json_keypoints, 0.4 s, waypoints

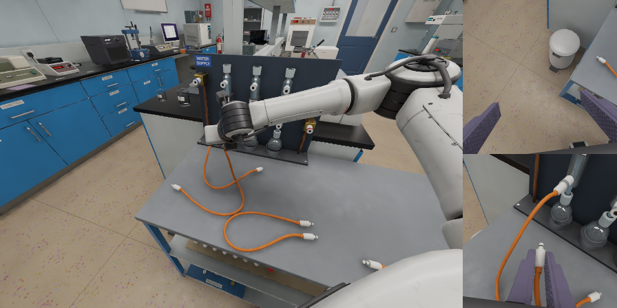R 594 -180 164, 69 -12 -71, -17 -99 -1, 15. L 416 300 362, 42 0 -91, 0 -100 0, 128. Base. Head -22 39. Camera 149 -32 500, 72 -29 -64, -37 -93 0
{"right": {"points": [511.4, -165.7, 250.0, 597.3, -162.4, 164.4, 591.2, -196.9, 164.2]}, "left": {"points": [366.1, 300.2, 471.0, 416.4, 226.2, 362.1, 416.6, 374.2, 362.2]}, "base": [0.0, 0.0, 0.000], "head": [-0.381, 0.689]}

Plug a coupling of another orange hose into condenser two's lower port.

{"right": {"points": [539.3, -220.5, 268.8, 613.9, -263.5, 184.6, 602.0, -279.7, 184.7]}, "left": {"points": [366.0, 300.3, 471.2, 416.3, 226.3, 362.3, 416.6, 374.3, 362.4]}, "base": [0.5, -0.2, 0.000]}
